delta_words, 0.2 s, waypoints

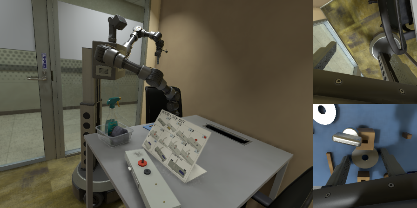R 162 536 1206, 0 100 0, 88 0 -48, 63. L 20 30 1856, 0 100 0, -3 0 -100, 110. Base. Camera 1313, 3 26 97, 99 -10 0

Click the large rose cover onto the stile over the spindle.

R down 4 near 1 tipaway 0 close 1 L right 1 B500500500
